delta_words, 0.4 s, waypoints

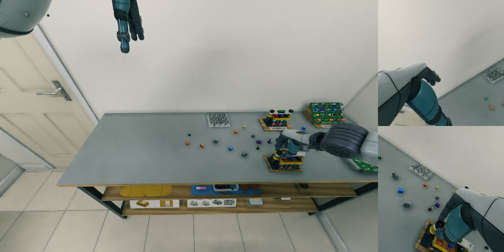R 437 535 375, -1 100 0, -2 0 100, 8, tips 19 39 154, 24 79 155, 9 55 88. L -168 96 466, 0 100 0, 2 0 -100, 119, tips 21 14 152, 30 -130 154, 6 -130 154. Base. Camera 649, 0 70 72, 100 0 0

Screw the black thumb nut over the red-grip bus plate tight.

R left 1 tipaway 0 open 7t496497500i505505500m500500500 L right 0 B500500500
